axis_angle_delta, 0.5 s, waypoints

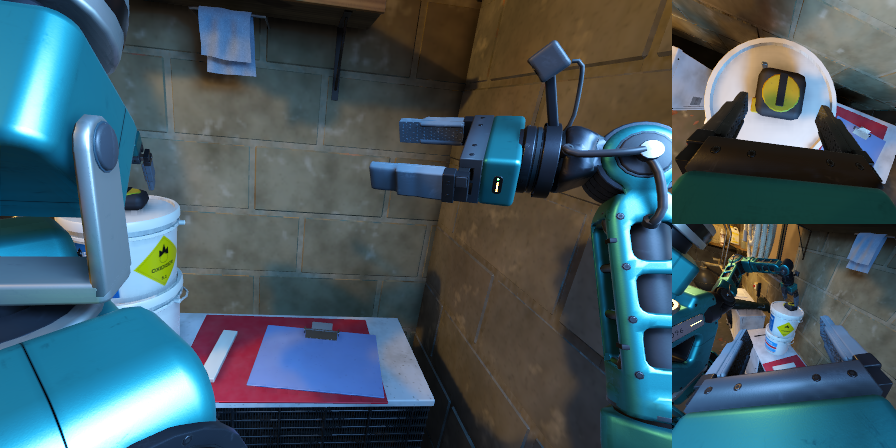R 370 -71 585, -22 97 -7, 88 23 42, 94. L 304 551 431, 29 43 -86, 83 -56 0, 94. Camera 26 -259 621, 75 58 -32, 63 -77 9

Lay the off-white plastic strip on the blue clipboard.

right position: 0.0 0.0 0.0
left position: 2.5 -11.5 1.0; rotation: -0.26 0.34 -0.90 12.2
